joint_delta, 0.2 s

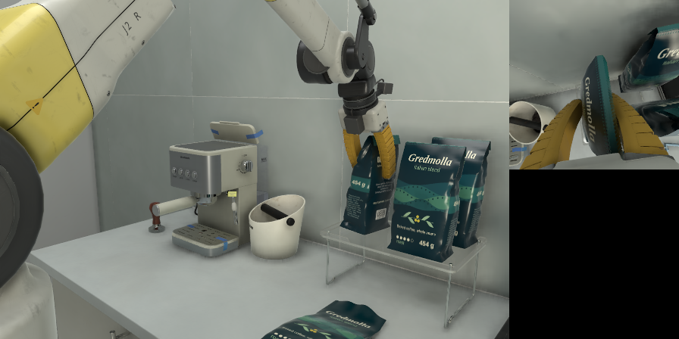R joints 36 49 112 -5 64 11, 676 -501 250, 31 -32 -90, -72 -69 0, 44. Torso joints 223. Camera -223 -204 438, 98 -3 -19, -4 -100 0

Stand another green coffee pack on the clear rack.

R501501509502498499498
